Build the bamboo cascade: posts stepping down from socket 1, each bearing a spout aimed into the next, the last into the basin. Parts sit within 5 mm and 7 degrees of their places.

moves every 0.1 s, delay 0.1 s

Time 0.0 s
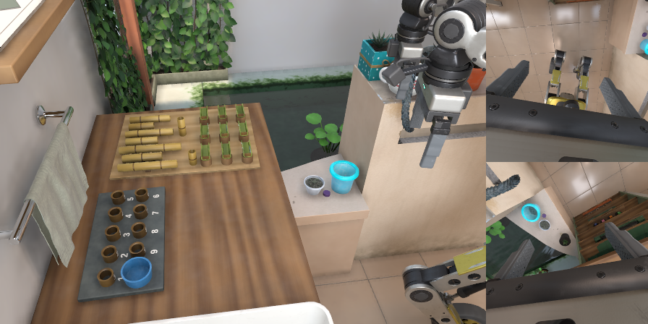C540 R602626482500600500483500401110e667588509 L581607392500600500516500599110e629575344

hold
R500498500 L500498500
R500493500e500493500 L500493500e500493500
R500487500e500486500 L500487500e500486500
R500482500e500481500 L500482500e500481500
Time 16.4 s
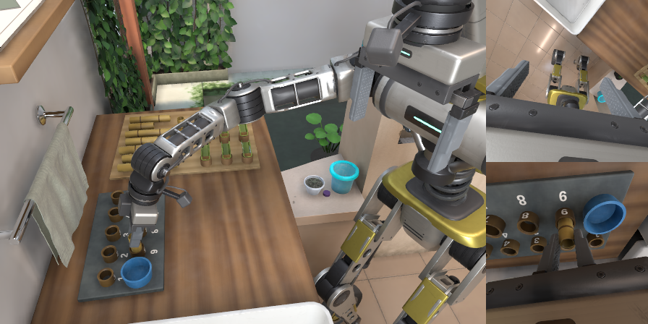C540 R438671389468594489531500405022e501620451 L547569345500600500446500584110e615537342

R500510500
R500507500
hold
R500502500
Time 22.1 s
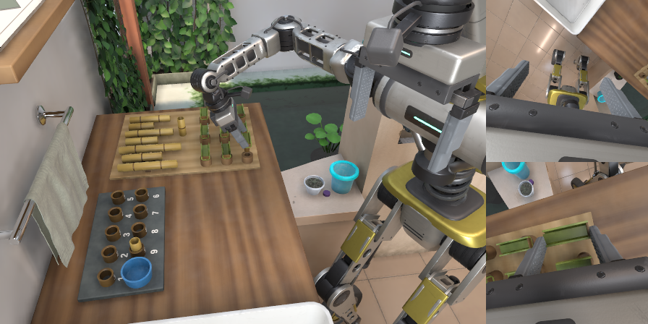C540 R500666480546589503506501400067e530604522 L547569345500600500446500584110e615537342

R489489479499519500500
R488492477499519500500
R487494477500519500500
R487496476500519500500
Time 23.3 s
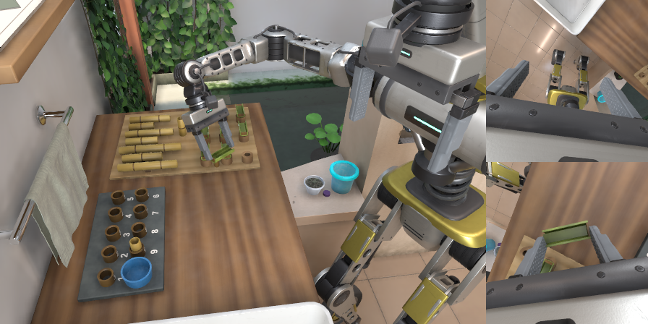C540 R483658451532588465426500432067e522610515 L547569345500600500446500584110e615537342

R486499477500519500500
R486499477500519501500e494498495
R486498478500519501500e494498494
R486498478500519500500
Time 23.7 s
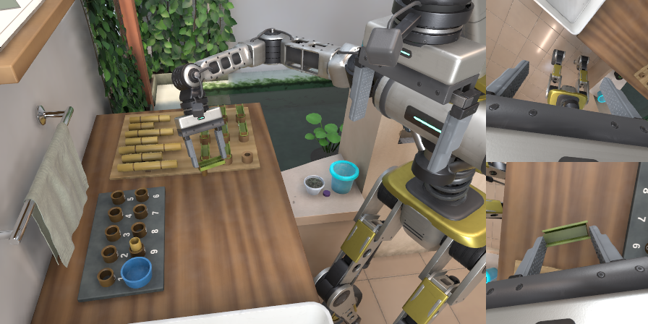C540 R477657440521588458410500457067e519610512 L547569345500600500446500584110e615537342

R486499478500519500500
R485498478500519500500
R485498478500519500500
R485498479500519500500
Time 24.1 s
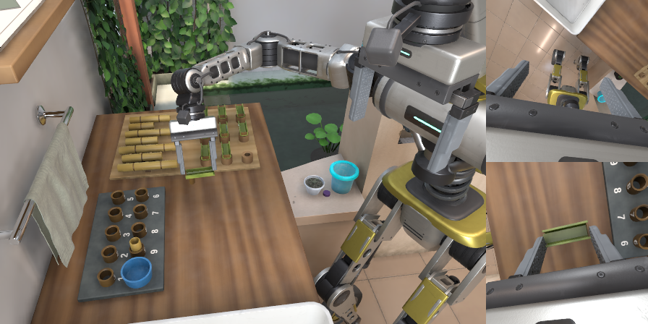C540 R471656430508588454401500484067e516611508 L547569345500600500446500584110e615537342

R486498479500519501500
R486499478500520501500
R486499479499520500500
R486498479499519500500
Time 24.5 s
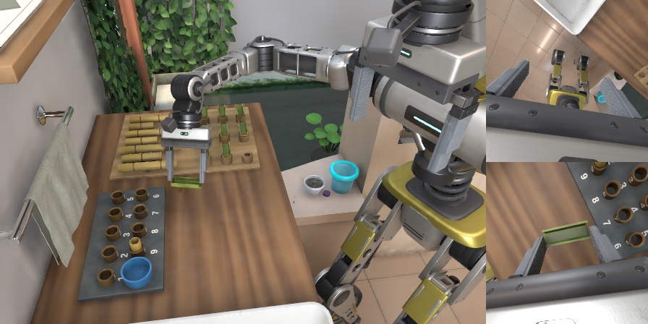C540 R465655421493588454401500514067e512613503 L547569345500600500446500584110e615537342

R485498479500519500500
R485499479500519500500
R486499480500519500500
R486499480500519500500
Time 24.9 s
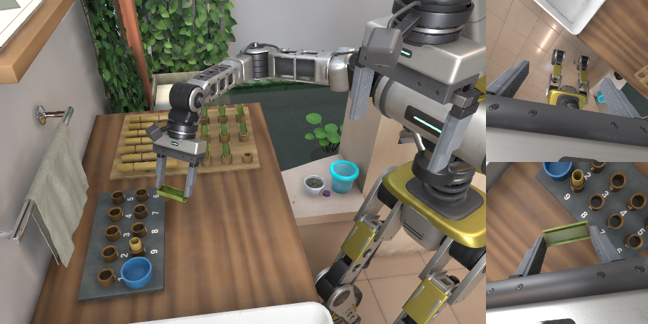C540 R458655411480588457409500542067e508614495 L547569345500600500446500584110e615537342

R486498480500519500500
R486499480500519500500
R486499480500520501500
R486499480500520500500
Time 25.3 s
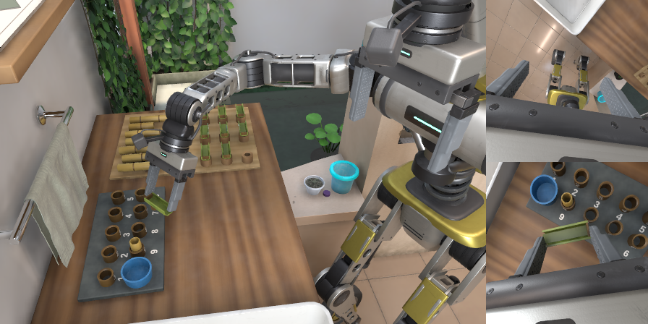C540 R452654402469588465425500567067e503615484 L547569345500600500446500584110e615537342

R487500481500519500500
R487501481500519500500
R486502480500519500500
R487504481500519500500
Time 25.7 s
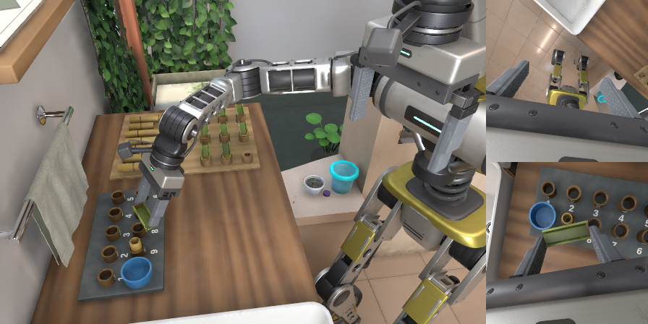C540 R445654392459588477452500588067e499615466 L547569345500600500446500584110e615537342

R488507482500519501500
R491512487500518501500
R494515491500516500500
R497511496500510500500
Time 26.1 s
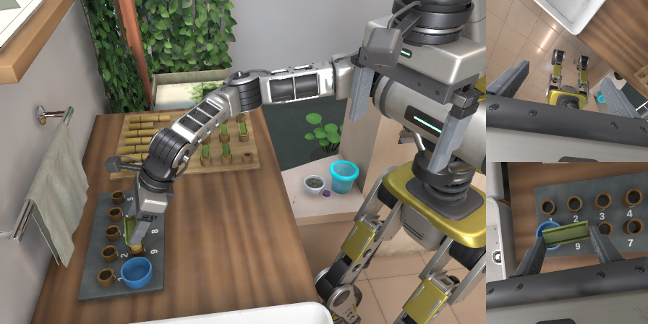C540 R441658385454588488475500597067e500616455 L547569345500600500446500584110e615537342

R499504499
hold
hold
R501503500500500499500
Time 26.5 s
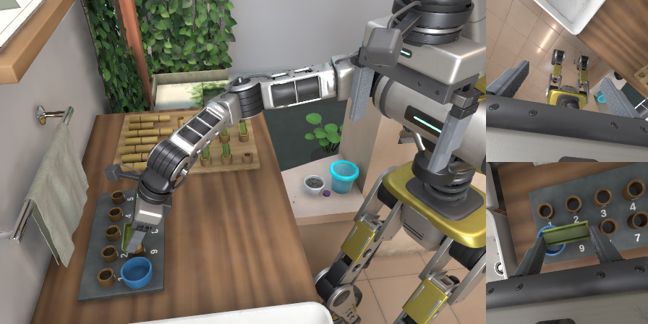C540 R440660384453588493484500599067e500616452 L547569345500600500446500584110e615537342

R501507500500500498500
R501510500
R500511500
R500511500
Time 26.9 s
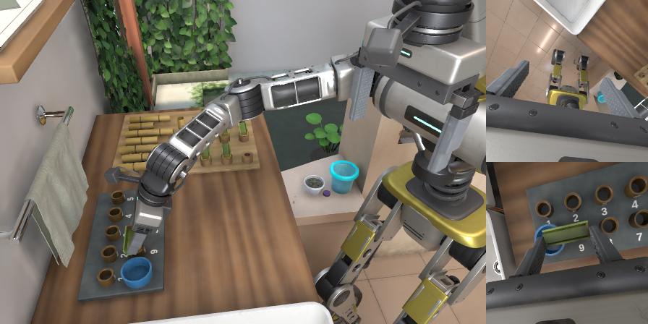C540 R440664384455589493484500599067e500618451 L547569345500600500446500584110e615537342

R500511500
R500510500
R500507500
R500504500
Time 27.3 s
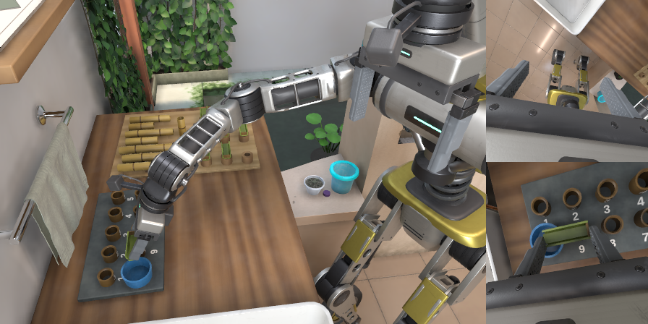C540 R440668385455589493484500599067e501620451 L547569345500600500446500584110e615537342

hold
hold
hold
R500501500500500500514
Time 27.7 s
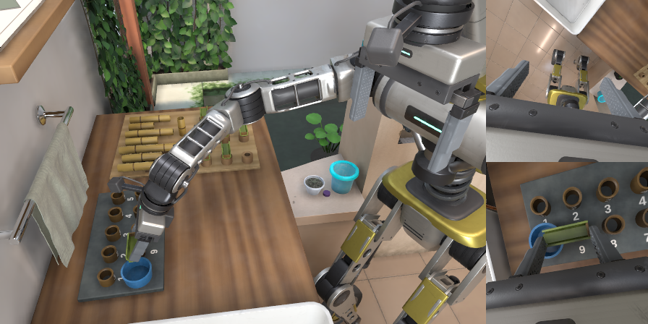C540 R440669384455589493484500599067e501620451 L547569345500600500446500584110e615537342

hold
hold
hold
R503494501
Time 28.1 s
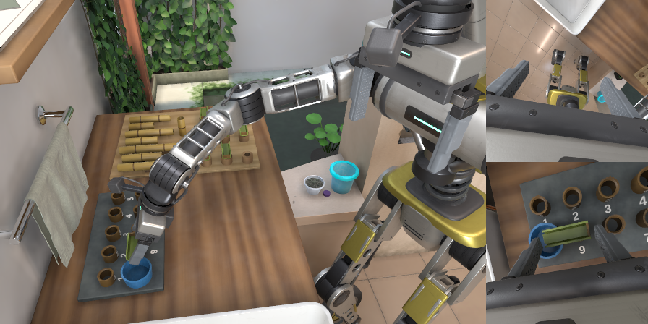C540 R440669384454589493484500599081e501620451 L547569345500600500446500584110e615537342

R508484501500500499500
R512477509501496497493
R514476524501489494500
R512482537502485492493
